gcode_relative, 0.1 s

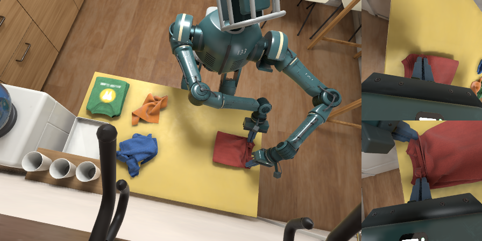R 420 227 803, 55 8 -83, -1 -99 -10, 3. L 549 230 797, 27 -41 -87, -1 -91 42, 3. Base. Camera 735 -144 1796, -33 0 -94, -17 98 6

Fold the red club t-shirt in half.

T1 G91 G1 X0.0 Y-0.1 Z0.0 A0.4 B-0.1 C0.0 S13.0
T2 G91 G1 X0.0 Y-0.1 Z0.0 A0.5 B-0.2 C-0.1 S13.1
